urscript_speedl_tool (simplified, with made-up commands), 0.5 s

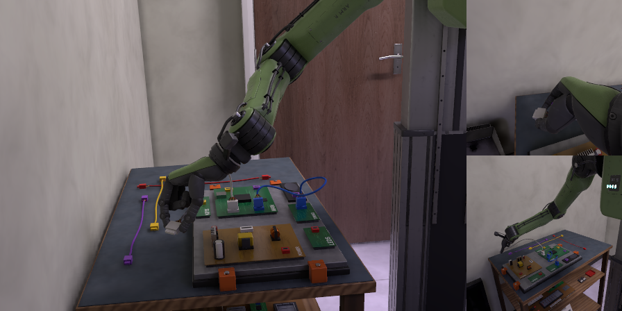R -126 372 878, -27 89 -37, -89 -8 46, 10, tips 17 30 125, 15 66 125, 7 45 63, -11 43 56. Base. Camera 1271, -1 27 96, 100 5 0

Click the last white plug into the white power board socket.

speedl(in_tool([-0.216, -0.051, -0.113, -0.17, -1.18, -0.72]), a=5)
rq_move(255)
set_thumb([0.000, 0.017, -0.007])
set_index([0.002, -0.015, -0.006])
set_middle([0.000, 0.000, 0.000])
set_ring([0.000, 0.000, 0.000])
set_base([0.000, 0.000, 0.000])
